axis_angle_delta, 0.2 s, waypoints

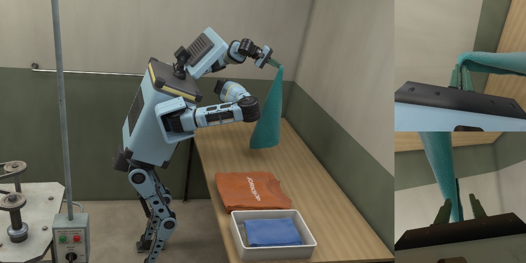R 487 -6 1224, 92 24 -31, -25 97 0, 42. L 618 4 1402, 90 -22 -37, -36 10 -93, 4. Base. Camera -276 -1764 1981, 23 85 -47, 97 -21 11

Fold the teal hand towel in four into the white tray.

left position: 0.0 0.0 0.0; rotation: -0.90 0.23 0.36 0.1; gripper: 0.0
base: 0.0 0.0 0.0
